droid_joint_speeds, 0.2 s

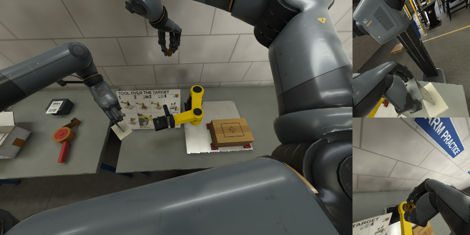R joints 101 43 -80 71 -111 100 -84, 646 -101 537, 0 0 -100, 60 -80 0, 22, tips 16 25 124, 25 63 125, 6 63 124, -14 43 57. L joints 65 67 -60 105 125 -97 -95, 452 192 398, -4 3 -100, 86 51 -2, 58, tips 17 -9 124, 27 -83 125, 6 -83 125, -14 -43 56. Torso joints 825. Base. Head -13 58. Camera 118 -14 825, 52 -12 -85, -22 -98 0

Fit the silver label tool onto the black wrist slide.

[-0.02, 0.00, -0.01, 0.02, -0.01, -0.01, 0.02, 0.93, 0.000, 0.000, 0.000, 0.000, 0.000, 0.000, 0.000, 0.000, 0.000, 0.000, 0.000, 0.000, 0.13, -0.65, -0.26, 0.01, -0.29, -0.07, -0.19, 0.55, 0.000, 0.000, 0.000, 0.000, 0.000, 0.000, 0.000, 0.000, 0.000, 0.000, 0.000, 0.000, 0.013, 0.000, 0.000, 0.00, 0.00, 0.00]
